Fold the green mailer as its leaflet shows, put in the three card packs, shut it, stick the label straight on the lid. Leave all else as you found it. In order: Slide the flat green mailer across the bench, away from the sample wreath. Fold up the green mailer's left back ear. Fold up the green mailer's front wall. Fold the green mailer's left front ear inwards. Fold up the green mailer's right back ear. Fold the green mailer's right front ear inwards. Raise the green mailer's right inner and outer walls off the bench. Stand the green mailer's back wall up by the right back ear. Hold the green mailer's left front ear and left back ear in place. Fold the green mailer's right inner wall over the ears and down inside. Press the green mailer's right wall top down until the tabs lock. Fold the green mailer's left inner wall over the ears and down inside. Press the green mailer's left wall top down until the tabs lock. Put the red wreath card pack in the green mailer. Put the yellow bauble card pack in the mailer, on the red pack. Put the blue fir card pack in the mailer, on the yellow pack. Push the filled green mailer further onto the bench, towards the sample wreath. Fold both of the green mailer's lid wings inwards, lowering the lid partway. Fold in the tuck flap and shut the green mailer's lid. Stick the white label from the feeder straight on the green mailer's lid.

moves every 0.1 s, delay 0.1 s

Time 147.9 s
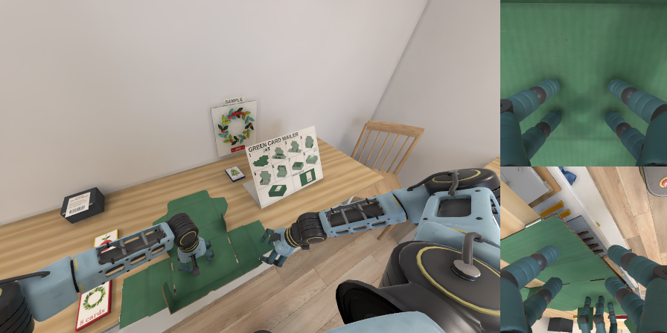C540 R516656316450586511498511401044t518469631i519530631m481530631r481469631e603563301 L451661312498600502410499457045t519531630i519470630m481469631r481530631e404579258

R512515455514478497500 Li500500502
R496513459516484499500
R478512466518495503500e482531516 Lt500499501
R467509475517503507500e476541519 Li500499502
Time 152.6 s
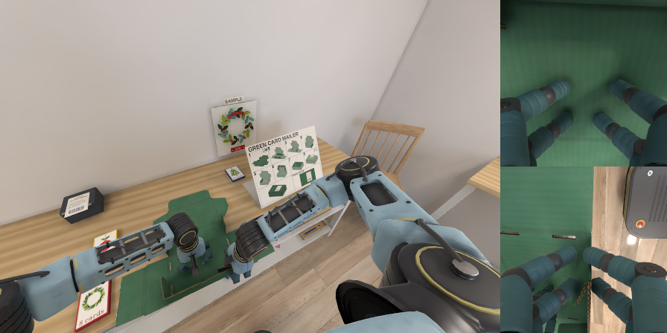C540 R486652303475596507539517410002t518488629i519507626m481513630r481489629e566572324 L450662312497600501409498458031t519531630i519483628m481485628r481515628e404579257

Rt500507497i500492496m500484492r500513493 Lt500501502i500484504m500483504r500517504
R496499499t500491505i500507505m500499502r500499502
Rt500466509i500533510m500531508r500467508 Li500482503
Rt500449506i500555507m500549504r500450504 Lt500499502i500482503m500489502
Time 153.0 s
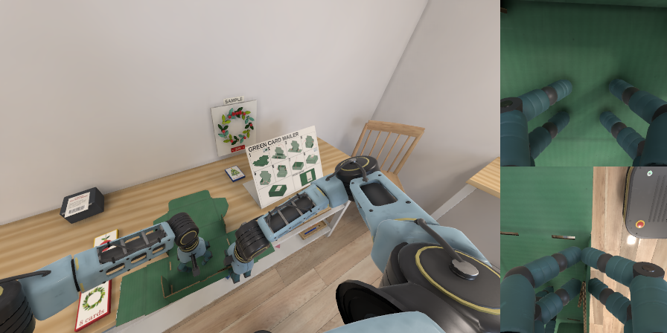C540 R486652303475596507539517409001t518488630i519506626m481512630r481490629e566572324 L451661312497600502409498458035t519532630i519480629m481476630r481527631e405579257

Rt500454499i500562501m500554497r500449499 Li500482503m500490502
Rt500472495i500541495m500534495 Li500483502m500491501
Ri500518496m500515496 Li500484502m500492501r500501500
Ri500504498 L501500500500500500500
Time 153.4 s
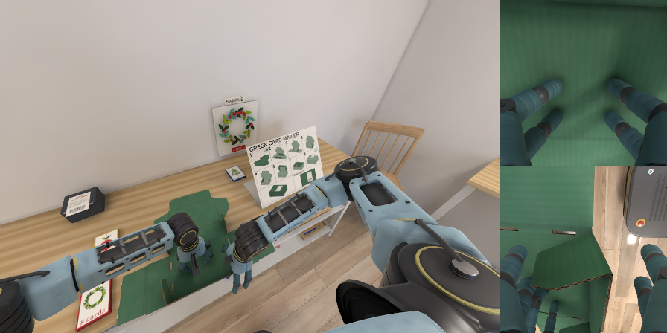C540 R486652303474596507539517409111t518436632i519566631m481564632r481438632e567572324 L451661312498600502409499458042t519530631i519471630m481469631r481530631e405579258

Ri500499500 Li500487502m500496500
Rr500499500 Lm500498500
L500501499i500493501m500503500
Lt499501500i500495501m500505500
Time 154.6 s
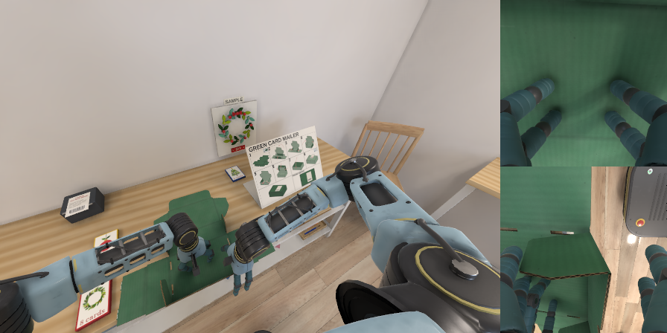C540 R486652303474596507539517409111t518434631i519567631m481566631r481434631e567572324 L451661312499600503410500457052t518533631i519464631m481469632r481530631e405579257

R503469507
R504467508500501500500 Lt501496501i500506501
R511475513498508504500 Lt501495501i500507501
R519485518496516509500 Li500508501
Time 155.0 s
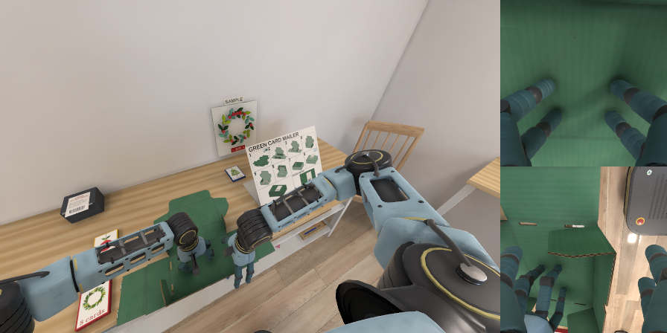C540 R487641305474596507538517409111t518434631i519567631m481566631r481434631e570567324 L451661313499600503409500458052t518533631i519465631m481469631r481530631e405579257

R526494520494522513500 Lt501494501i500509501
R528497520493525514500 Li500510501
R528498519493526514500 Lt501493500i500511500
R526499517493526514500 Li500511500
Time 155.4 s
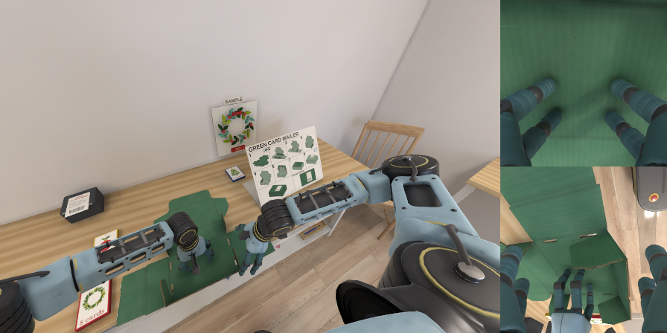C540 R496638312461592509510514401111t518434631i519567631m481566631r481434631e587565316 L451661312499600502409500458052t518534631i519465631m481469631r481530631e405579257

R526501514494525514500 Lt502491500i500512500
R526504511494525514500
R526507507494525514500 Lt501491500i500513499
R525511504493525514500 Li500514499
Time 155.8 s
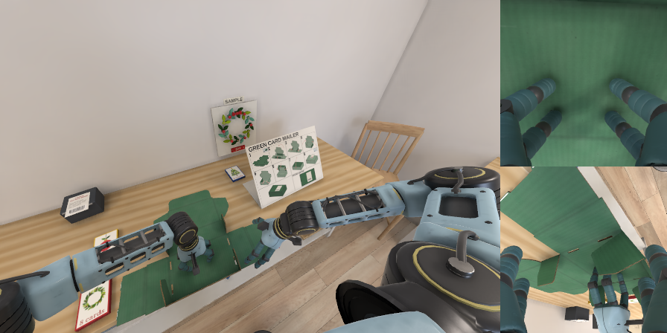C540 R505639317449585516477505403111t518434631i519567631m481566631r481434631e601562303 L451661313499600502409500458050t519532631i519466632m481469631r481530631e405579257

R524514500493525514500 Li500515499
R524517497493525514500 Lt500491500
R523521493494526514500 Li500516499
R523524490493526514500 Lt500491499i500517498
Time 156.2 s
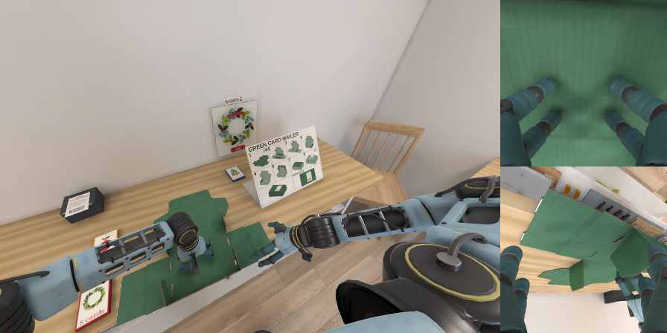C540 R514644318442577527448490415111t518434631i519567631m481566631r481434631e608559293 L451661313499600502410500457049t519532631i519466632m481469631r481530631e404579257

R522527488493525514500 Lt500491499i500517498
R521529486493525514500
R518532486494525515500 L499513497t500491499i500517498
R515533486494525516500e485522520 Li500515498
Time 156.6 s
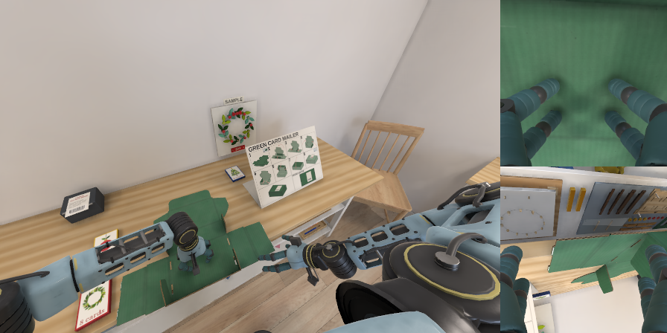C540 R522654314440569540427473437111t518434631i519567631m481566631r481434631e609560291 L451661313499600502410500457045t519531631i519470631m481469631r481530631e404579258

R510534488493522517500e483530518
R505536490491518519500e482536514
R499540494490513523500e479541512 Li500509499
R495544497490508526500 Li500503500
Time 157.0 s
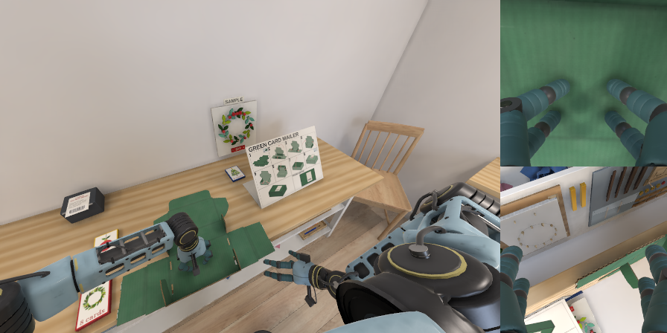C540 R526666310438560550422452460111t518434631i519567631m481566631r481434631e603570298 L451661312498600502410499457032t519529630i519481630m481468631r481530631e405579258

R491548500490504527500 Li500498501m500502500
R489549500490503527500 Lt500494501i500495501m500503500
R491535500492502519500 Lt500495501i500492501
R495518500 Li500490502m500504500
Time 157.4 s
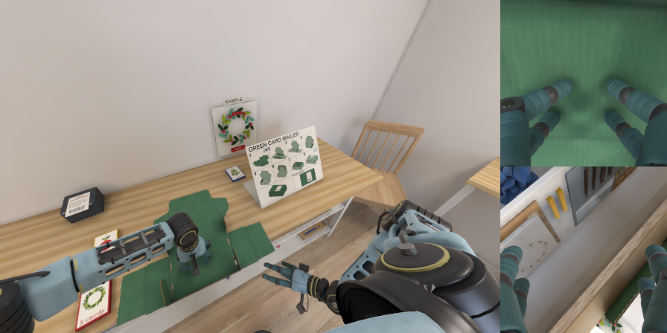C540 R523683310423542548441425471111t518434631i519566631m481566631r481434631e593588301 L451661312498600502410499457030t519528631i519482630m481467631r481530631e405579258

Lt500496501i500489502
Li500488502
Lt499497501i500487502m500505500
Lt499498501i500486502
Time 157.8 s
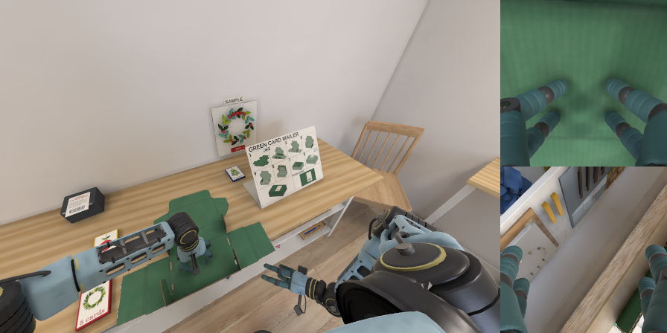C540 R522685310421539548444421473111t518434631i519566631m481566631r481434631e589593301 L451661312497600502410499457035t519528631i519477630m481468631r481530631e405579258

R500500501500500500500 Li500486502m500505500
R496500505 Lt500498501i500486502m500505500
R488500514500501500500 Lt500499501i500486502
R482500520500502500500 Li500486502
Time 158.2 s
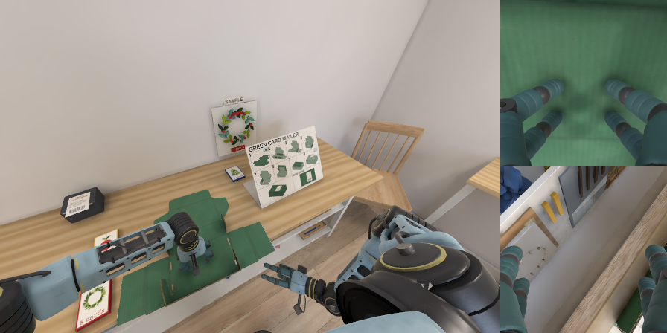C540 R522685311421539548444421473111t518434631i519566631m481566631r481434631e589593301 L451661312498600502410499457039t518528631i519473630m481470631r481530631e405579258

R482499519500503500500 Lt500500501i500485502
R487495514501502498500
R495488509503501493500 Lt500501501i500484502
R501480506504501490500 Lm500502500
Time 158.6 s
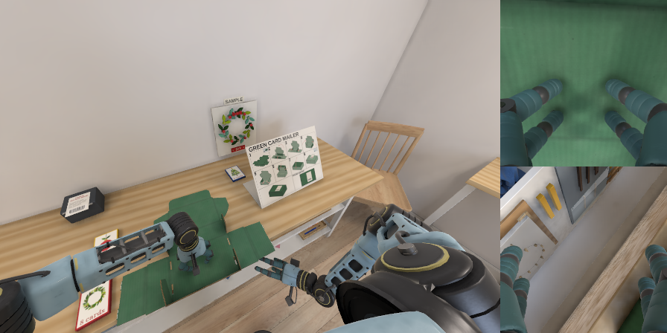C540 R516684317423540550443422474111t518434631i519566631m481566631r481434631e587593302 L451661312498600502410499457040t519528631i519472630m481471631r481530631e405579258

R504472504505501488500 Lt500502501i500484502m500501500
R503468503505500487500t500503500i500496501m500496501r500504501 Li500483502
R500467502504498485500t500508502i500487504m500488504r500513504 Lt500502501
R495468501503497484500t500515504i500476506m500477505r500524506 Lt500503501i500482501m500500499
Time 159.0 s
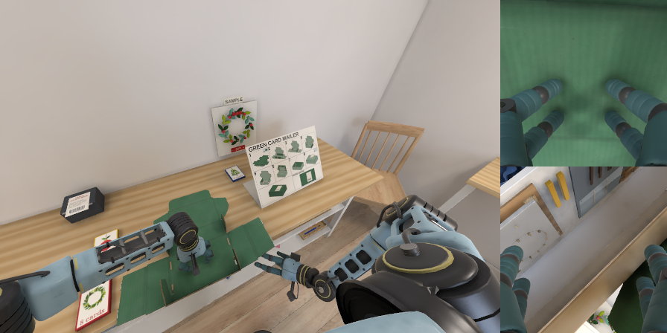C540 R518675318431549553431434471111t518436632i519565631m481563632r481436632e594585303 L451661312498600502410499457040t519528631i519472630m481472631r481530631e405579258

R490469499503496484500t500525504i500461503m500463502r500539503 Lm500499499
R487472499501496483500t500521502i500467500m500468500r500533500 Li500481502
R484474499497495483500t500521499i500467495m500469495r500533495 Lt500504502m500498501
R481477500493493484500t500491496i500513495m500515495r500487495 Li500482502
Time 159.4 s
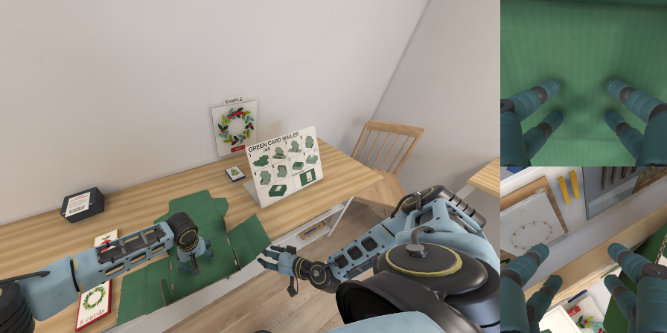C540 R515664318440561552420450466050t518461636i519528636m481526636r481473636e599576302 L451661312498600502410499457042t519529631i519470630m481471630r481530631e405579258

R478480500491492484500t500485496i500528496m500534494r500472496e495487511
R477483500490492485500t500493496i500521497m500530494r500479497e489490516 Lt500505501i500482501
R477487500489493486500t500490498i500520498m500531492r500480498
R477491499488494487500t500495499i500510499m500520494r500490499 Lt500506501i500483501
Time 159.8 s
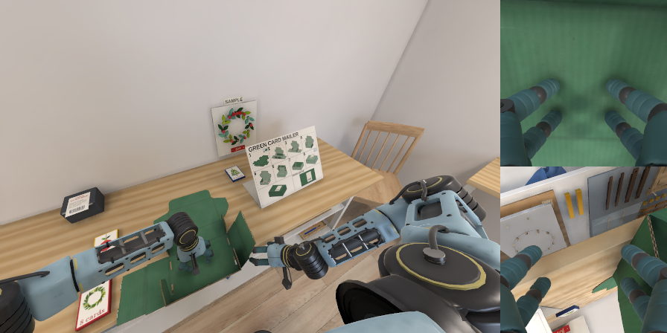C540 R508657317449576539415462463074t518453631i519544632m481549630r481456632e598571305 L451661312499600502410500457043t519529631i519469631m481469631r481530631e405579258

R477492499487494487500
R480494500489495489500t500499500m500508499
Rm500504500 Lt500506501
R494499500m500501501
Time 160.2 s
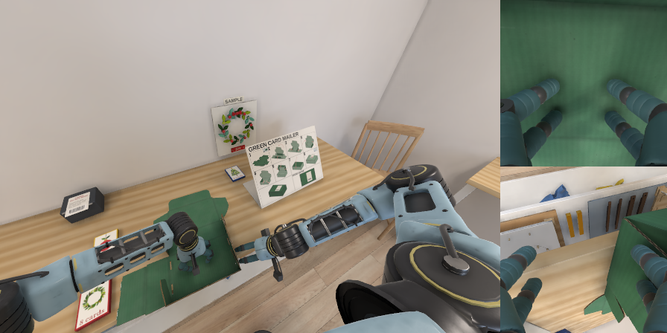C540 R501654316458587524413469462089t518447631i519553631m481562627r481447631e591569312 L451661312499600502410500457044t519529631i519469631m481470632r481530631e405579257

R498501501499500499500m500500502
Rm500498502
Rm500497502 Lt500507502m500500499
Rm500497502
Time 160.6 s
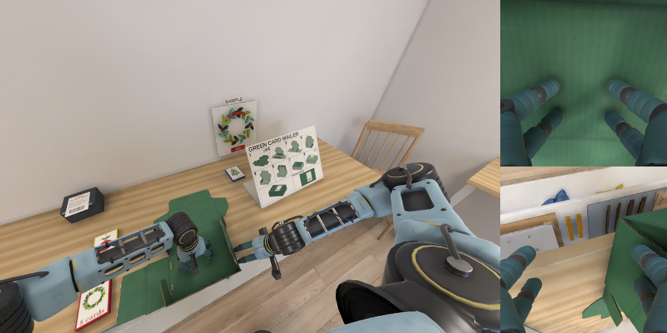C540 R501654316459588523413469462089t518447631i519553631m481560629r481447631e590569313 L451661312499600502410500457044t519530631i519469631m481470631r481530631e404579257

Rm500496502
Rt500501500i500499500m500497501r500501500 Lt500507501
R507500504500500498500t500512500i500488500m500487500r500512500 Li500484502
R520500511499500496500m500488500 Li500485502
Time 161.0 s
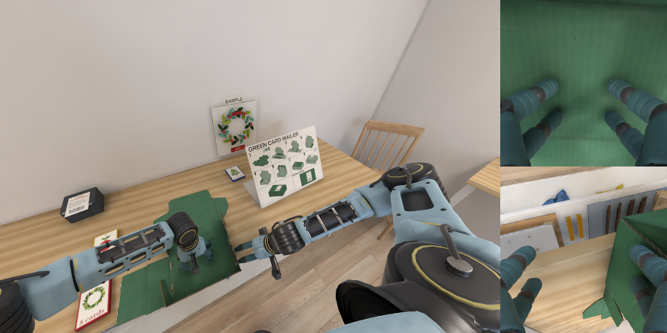C540 R501654316459588523413469462086t518448631i519550631m481555631r481448631e589569313 L451661312499600502410500457046t519530631i519468631m481470631r481530631e405579258

R532497517498499495500t500512500i500489500m500489500r500511500
R538493520498499494500t500512500i500489500m500488500r500511500
R539487522498499494500t500512500i500488500m500488500r500512500
R537483521498499494500t500512500i500488500m500488500r500512500 Lt500507502
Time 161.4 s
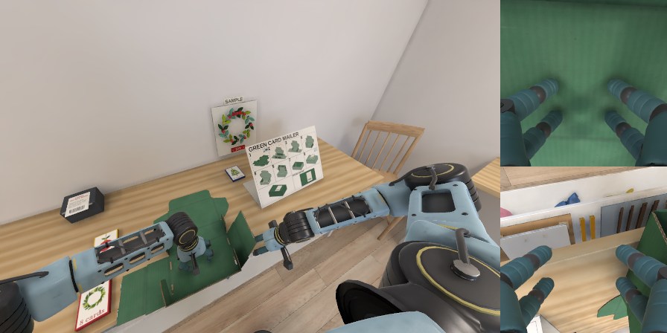C540 R512653322464591521412474461055t518465631i519536631m481540631r481462631e596565308 L451661312499600502410501457046t519530631i519468631m481470631r481530631e404579257

R531477521498499494500t500510500i500489500m500488500r500512500 Li500486502
R524472519498499494500t500505500i500494500m500489500r500505500
R515465518498499494500t500504500i500495500m500495500r500506500 Li500486501
R506460516498499493500t500501500i500499500r500502500 Lt500507501
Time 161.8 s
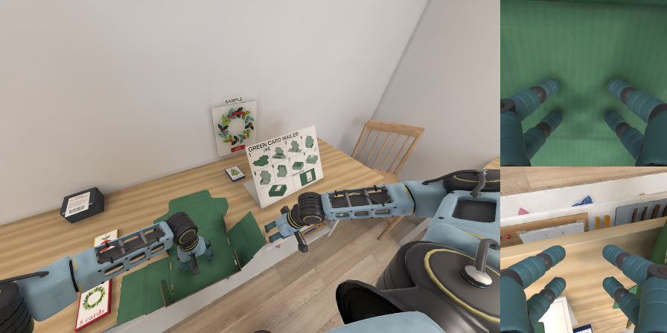C540 R524644329470594518410479461034t518475631i519525631m481527631r481473631e605560298 L451661312499600502410500457045t519530631i519469632m481470631r481530631e404579257

R491464516498499494500t500506499i500491498m500493498r500509498 Li500486501
R473475518500500495500t500501500i500499500m500497500r500502500
R459485520501500496500t500499500m500498500
R452489521502500496500e458495546 Li500487501
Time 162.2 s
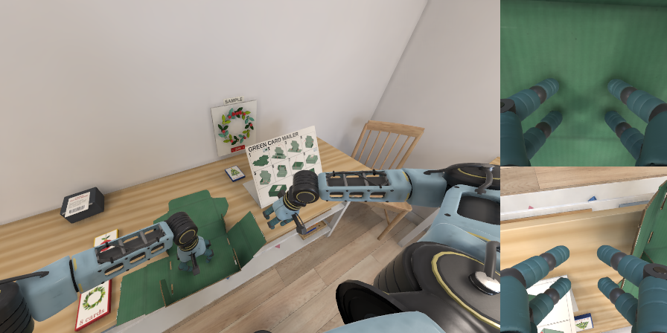C540 R520633335476596516410484460026t518479631i519521631m481523631r481478631e603558300 L451661313499600502410500457046t518531631i519469631m481470631r481530631e404579258

R451490521502500496500t500499500r500499500
R452490520502500496500 Lt500507501
R453492519502500496500
R453495518502500497500
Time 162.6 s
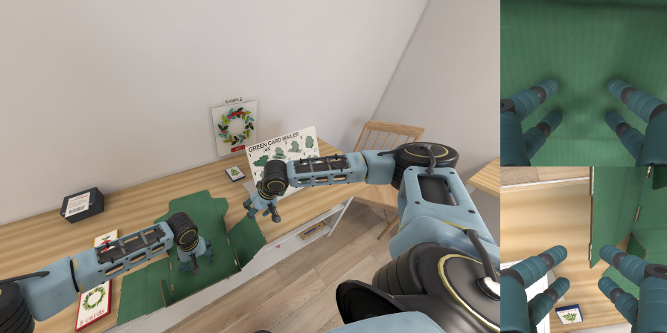C540 R503629342481597518409490460029t518477631i519523631m481523631r481477631e588557316 L451661312499600502410500457046t519531631i519469631m481470631r481530631e405579257

R453501516502500497500
R454509514502500497500
R454515512502500497500e447503516 Li500488501
R454520511502500497500e448507511
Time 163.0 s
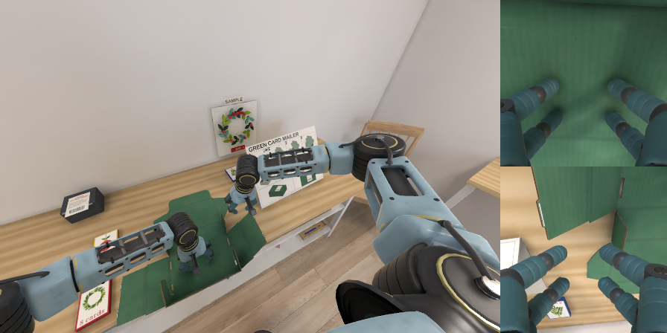C540 R487630348486597519408495460029t518477631i519523631m481523631r481477631e570557325 L451661312499600502410500457046t519531631i519469631m481470631r481530631e405579257

R455523510502500497500e447511507
R456525509502500497500e447514503
R465521506502500498500
R480512504502500499500
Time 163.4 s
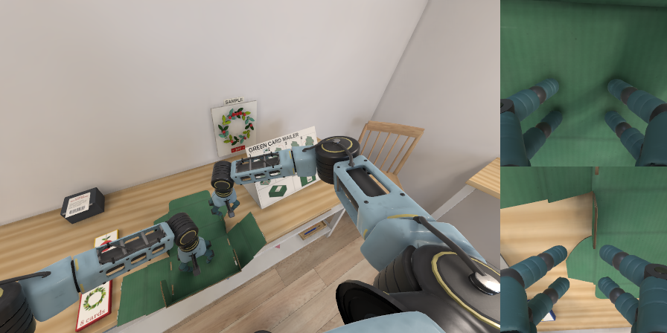C540 R471638352490597521408499460029t518477631i519523631m481523631r481477631e550561328 L451662312499600502410500457046t519531631i519469631m481470631r481530631e405579257

Li500489501
hold
hold
hold
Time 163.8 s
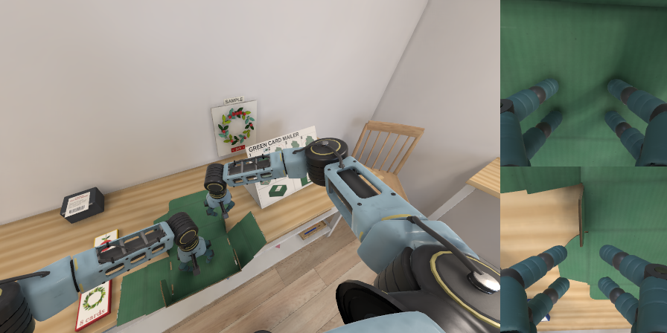C540 R468640353490597522408500460029t518477631i519523631m481523631r481477631e545562328 L451661312499600502410500457046t519530631i519468631m481470631r481530631e405579257

Li500490502
R499502500
R499507501 Lt500508502
R499513503
R499518504
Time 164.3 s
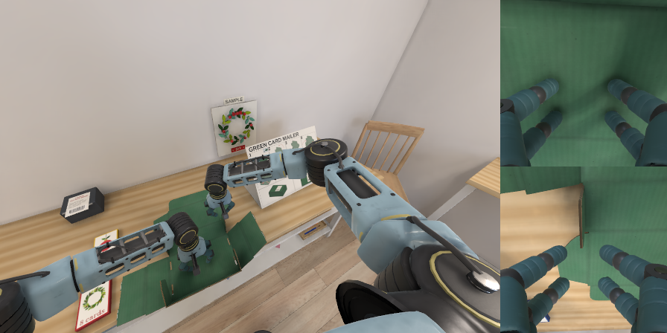C540 R468641353490597522408500460029t518477631i519523631m481523631r481477631e545562328 L452661312499600502410500457046t519531631i519469631m481470631r481530631e405579257

R500519503t500505500i500494500m500495500r500505500 Li500490502
R499516502
R499513502t500505500i500494500m500495500r500505500 Li500491502
R498512502t500505500i500494500m500495500r500505500
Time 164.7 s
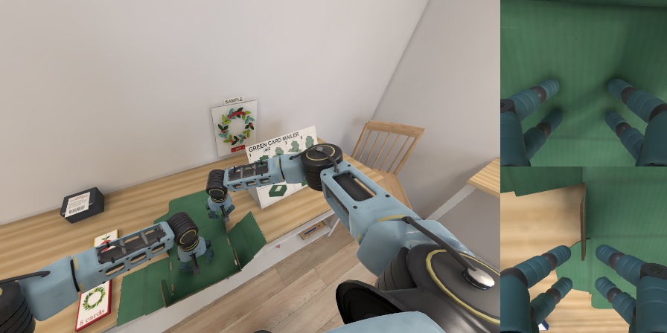C540 R468647354490597522408500460021t518481631i519518631m481519631r481481631e543566328 L452661312499600502410500457046t519531631i519469631m481470631r481530631e405579257

R499510502t500505500i500494500m500495500r500505500
R499507501t500505500i500494500m500495500r500505500 Lt500507501
Rt500505500i500494500m500495500r500505500
Rt500505500i500494500m500495500r500505500 Li500491501
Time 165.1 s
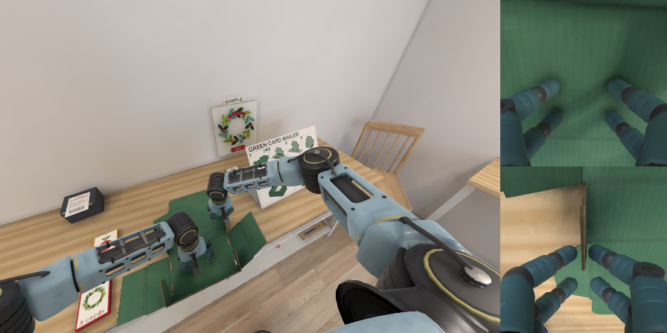C540 R468651355490597522408500460008t518487631i519512631m481514631r481486631e542568327 L452661312499600502410500457046t519531631i519469631m481470631r481530631e405579257

R498500500t500505500i500494500m500495500r500505500
Rt500505500i500495500m500495500r500505500
Rt500500499i500499499m500495500r500505500
Rt500502500i500497499m500499500r500501500
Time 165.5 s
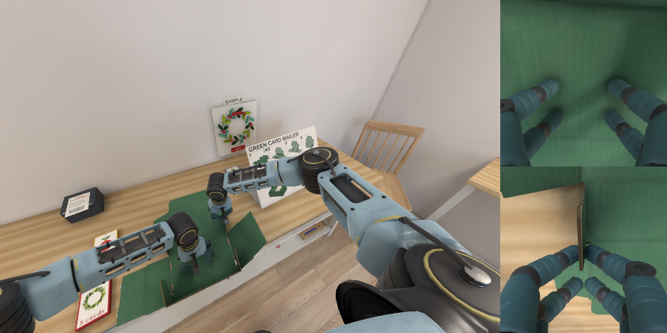C540 R468651355490597522408500460001t518491631i519508632m481507631r481493631e542568327 L452661312499600502410500457046t519531631i519469631m481470631r481530631e405579257

R500500499t500509496i500485493m500490495r500511495
R502496494502500501500t500516492i500476487m500480488r500520488
R504491489504500502500t500519489i500471481m500474483r500526483
R505489485506500502500
R506489484506500502500
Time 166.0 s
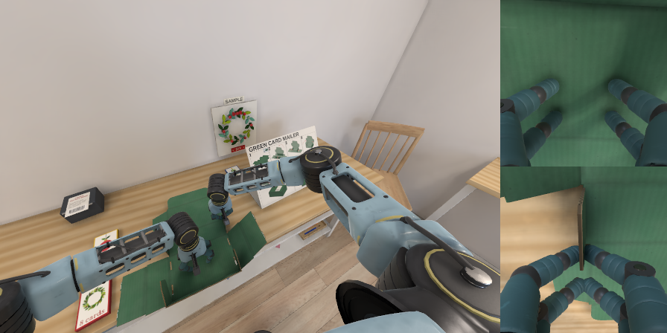C540 R469649353489596525408500460000t518493631i519506631m481505630r481495630e544567327 L452661312499600502410500457046t519531631i519469631m481470631r481530631e405579257

R507491483506500502500e511490502
R508492481506500503500e513493501 Lt500506501i500492502
R508494480506500502500e511494501
R508496480505500502500
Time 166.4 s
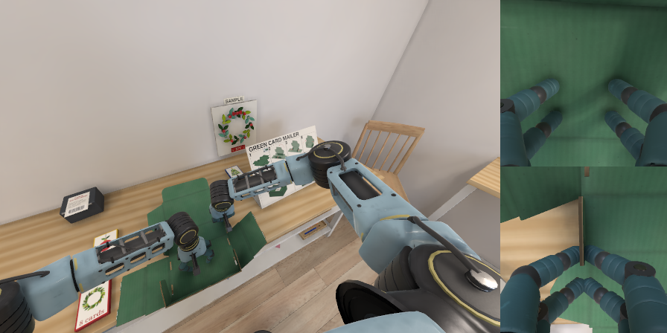C540 R471645348486593533408500460000t518493630i519506631m481505630r481495630e549564328 L452661312499600502410500457046t519531631i519469631m481470631r481530631e405579257

R508498480505500502500
R508500479505500502500
R509503479505500502500
R508505480505500502500
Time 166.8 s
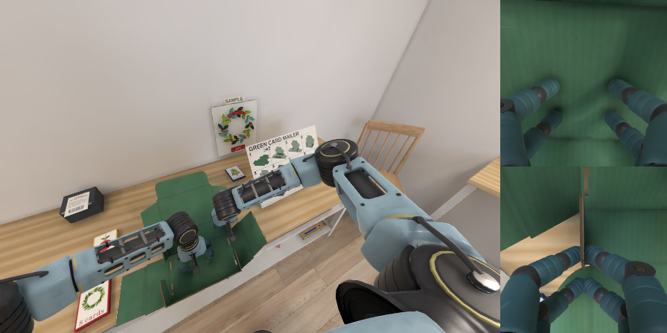C540 R473644341482590540408500460000t518493630i519506631m481505630r481495630e552563328 L452661312499600502410500457046t519531631i519469631m481470631r481530631e405579257

R508507481505500502500
R508509481505500502500
R508511482506500502500
R507512484505500502500 L498509497t500498501i500501501m500504501r500495500
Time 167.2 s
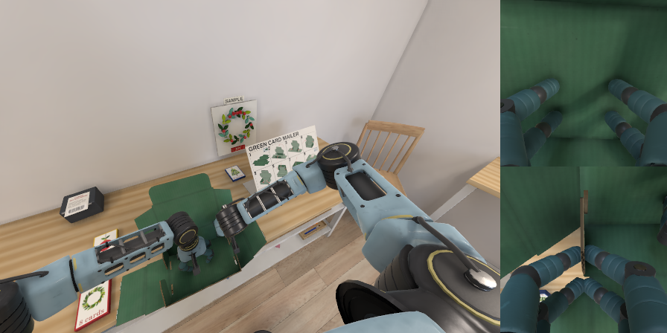C540 R476645335479586546408500460000t518493630i519506631m481505630r481495630e554565328 L452661312499600502410500457046t518531631i519469631m481470631r481530631e405579257

L498493495t500496501i500504501
R502506495501500500500 L497476494501500501500t500495500i500505500m500504500r500495500
L497459492501501501500t500495500m500504500e485477496
L495452490500502500500t500494498i500508498m500508498r500492498
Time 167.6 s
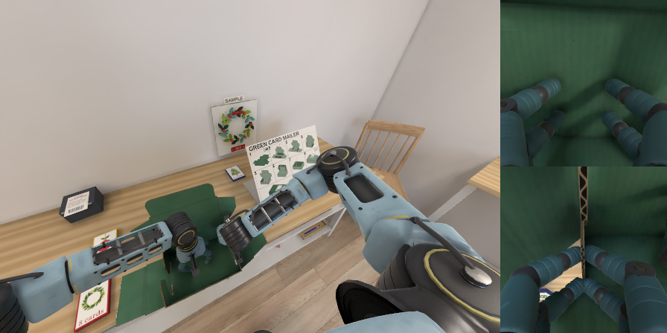C540 R478647331478583550408500460000t518493630i519506631m481505630r481495630e555568326 L451658311499600502410500457040t518528632i519471632m481473631r481526631e403578256

L490456487t500488496i500519494m500519494r500481494
L483464485499501500500t500499500i500502500m500500501r500501500
L473475482498501500500t500503501m500495501r500506501
L463484479m500491502
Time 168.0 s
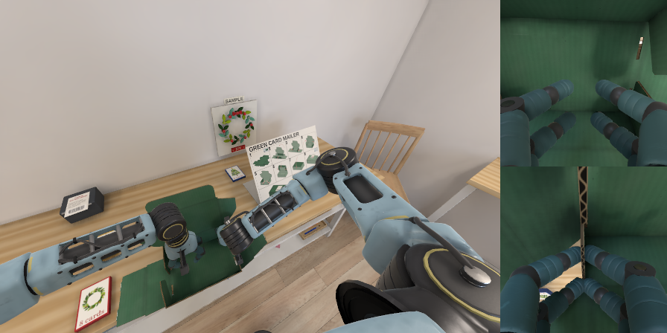C540 R478648331478583551408500460000t518493630i519506631m481505630r481495630e555568326 L448643307499600503409500459019t518518629i519484629m481485629r481515629e396570252

L457492477498501499500i500496501r500504501
L459496479
L472499486
L487499493
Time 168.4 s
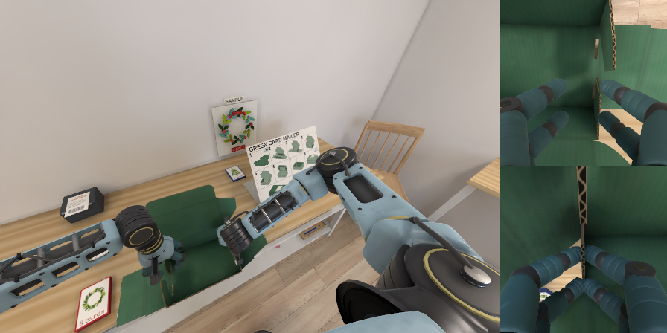C540 R478648331478583551408500460000t518493630i519506631m481505630r481495630e555568327 L434639300500600501409500460030t518523631i519477631m481476631r481524631e387567242

Rt501517491i499471481
hold
hold
hold
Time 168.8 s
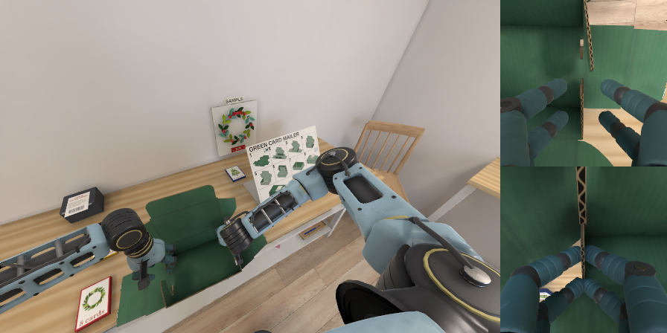C540 R478648331478583551408500460000t518493630i519506631m481505630r481495630e555568326 L431639298500600501408500460031t518523631i519476631m481476631r481524631e385567239

L500502499
Rt501520489i499467477m500472481r500528481 L499509498
Ri499467476m500471480r500529480 L498518497e501505500
Ri499466476 L498526498e503508502
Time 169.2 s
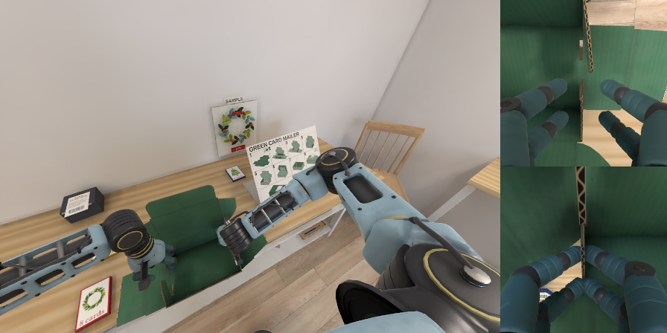C540 R478648331478583551408500460000t518493630i519506631m481505630r481495630e555568327 L431640298500600501409500460031t518523631i519476631m481476631r481524631e385567239

Ri499466476 L500530499500501500500t500496500i500505500m500504500r500496500e504510503
L500526499
L500521499i500505500r500496500
Ri499466476 L500516499t500496500i500505500m500504500r500496500
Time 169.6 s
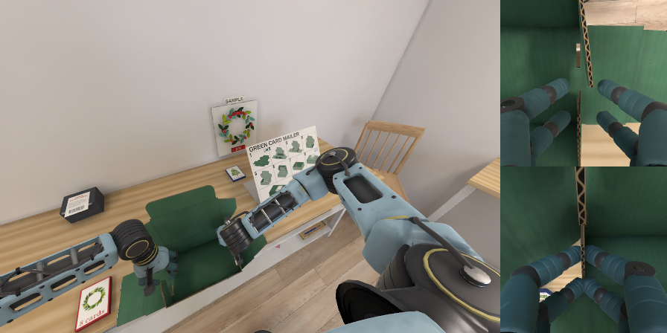C540 R478648331478583551408500460000t519493630i519506631m481505630r481495630e555568326 L430650298500600500408500460024t518520631i519480631m481479631r481521631e386570240

Ri499466476 L501514499i500505500r500496500
Ri499466476 L501509500t500496500i500505500m500504500r500496500
Ri499466476 L501504500t500496500i500505500m500504500r500496500
Ri499466476 L502501500t500496500i500505500r500496500
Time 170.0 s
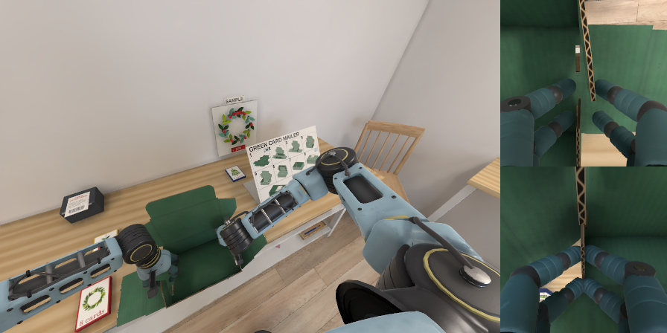C540 R478648331478583551408500460000t519493630i519506631m481505630r481495630e555568327 L430655298500600500408500460014t518516631i519486631m481483630r481517631e387573240

Ri499466476 Lt500496500i500505500m500504500r500496500
Ri499466475r500529479 Lt500496500i500505500r500496500
L502499500t500496500i500505500m500504500r500496500
Lt500496500i500505500r500496500
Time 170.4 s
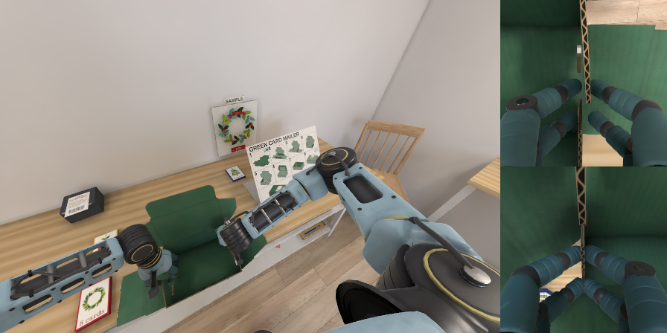C540 R478648331478583551408500460000t519493630i519506631m481505630r481495630e555568327 L431655298500600500408500460003t518511631i519491631m481487630r481512631e388573240

Rt500516492i499473483m500477486r500523486 Lt500496500i500504500m500504500r500496500
Rt500505498i500490496m500492496r500508496 L500500499t500501500i500500499r500496500
Rt500499500i500501500m500501500r500499500 L500500499m500504501r500496501
Rt500497500i500503500m500503500r500497500 Li500500499r500496500
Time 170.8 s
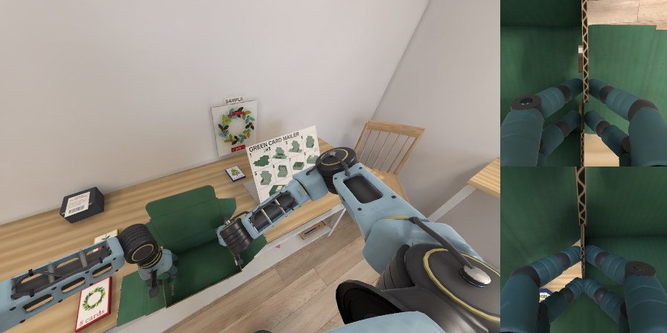C540 R478648331478583551408500460000t518492630i519506632m481505630r481495630e555568327 L431655298500600501408500460001t518510631i519492631m481490631r481508631e388573241

Rt500495499i500505499m500506500r500494500 Lt500491496i500514494m500511495r500489494
Rt500491500i500511499m500511501r500488501 Lt500482492i500525486m500522486r500477486
Rt500493501i500509500m500510501r500487501 Lt500477488i500532478m500531478r500469478
Ri500505500m500506501r500493501
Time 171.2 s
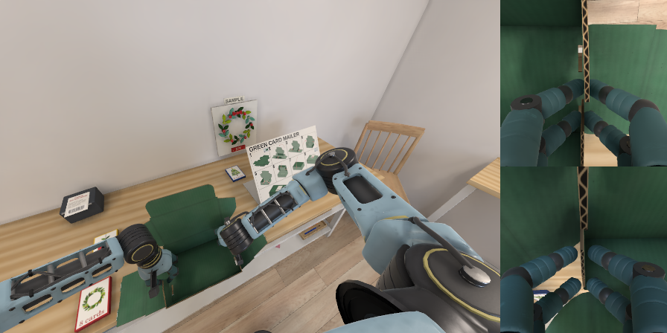C540 R478648331478584550408500460012t518485630i519514631m481513630r481487630e555568326 L431655298500600501408500460000t518508630i519495630m481493630r481506630e388573240

Lm500529480
Lt500480488
Lr500471479
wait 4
R502499498
hold
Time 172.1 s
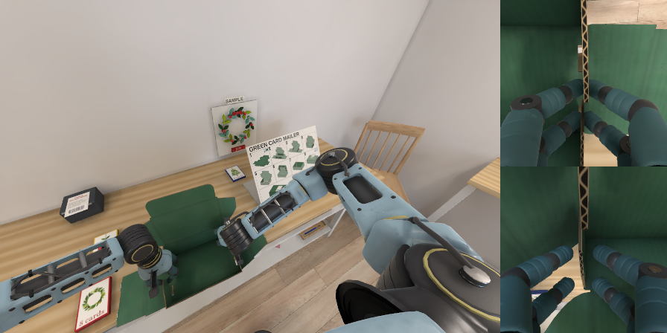C540 R478648331478584550408500460018t518483631i519517631m481517631r481482631e555568326 L431655298500600501408500460000t519507630i519495630m481493630r481505630e388573240

hold
Li500532477
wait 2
R502490495t500489500i500511500m500511500r500490500 L501501499504500502500
R504481490t500477500i500523500m500523500r500478500 L501503498508500504500
